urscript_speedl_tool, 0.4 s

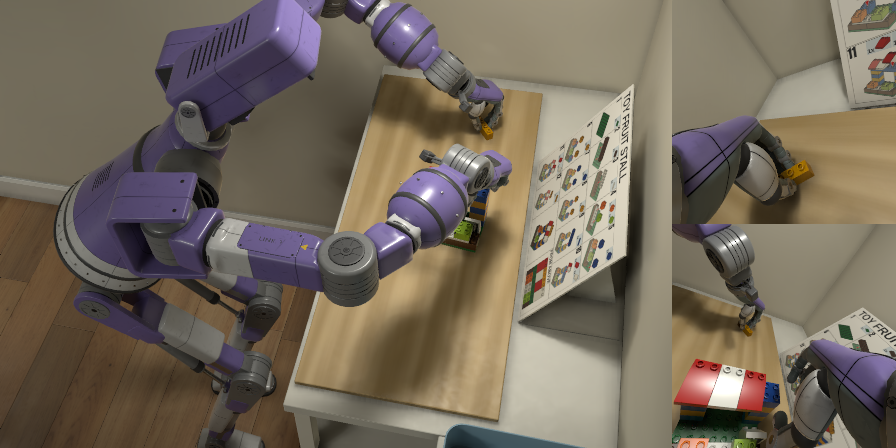R 217 1355 1133, -2 100 9, 66 -6 74, 26, tips 16 19 107, 16 75 107, 6 44 74, -10 40 66. L 259 1464 1420, 0 100 0, -89 0 -46, 10, tips 15 -34 124, 24 -58 126, 7 -60 125, -10 -43 55. Base. Camera 1498, -4 79 62, 100 5 0

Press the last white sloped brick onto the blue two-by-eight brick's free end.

speedl(in_tool([-0.014, -0.049, 0.016, -0.23, 0.19, 1.30]), a=5) # right
rq_move(184) # right
set_thumb([0.000, 0.000, 0.000]) # right
set_index([0.000, 0.000, 0.000]) # right
set_middle([0.000, 0.000, 0.000]) # right
set_ring([0.000, 0.000, 0.000]) # right
speedl(in_tool([0.000, 0.000, 0.000, 0.00, 0.00, 0.00]), a=5) # left
rq_move(255) # left
set_thumb([0.000, 0.000, 0.000]) # left
set_index([0.000, 0.000, 0.000]) # left
set_middle([0.000, 0.000, 0.000]) # left
set_ring([0.000, 0.000, 0.000]) # left
set_base([0.000, 0.000, 0.000])
